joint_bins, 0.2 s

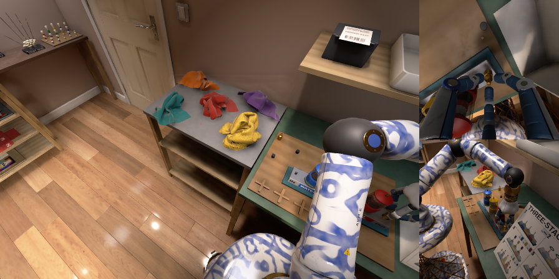R joints -22 56 -78 98 53 77 86, 470 -213 92, -7 -1 -100, -89 -46 7, 21, tips 0 -18 146, 16 10 146, -16 9 146. Torso joints 464. Base. Camera 4 192 683, 53 34 -78, 54 -84 0

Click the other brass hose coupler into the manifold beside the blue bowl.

125 125 125 125 123 130 126 38 128 128 128 128 128 128 128 128 128 128 128 128 128
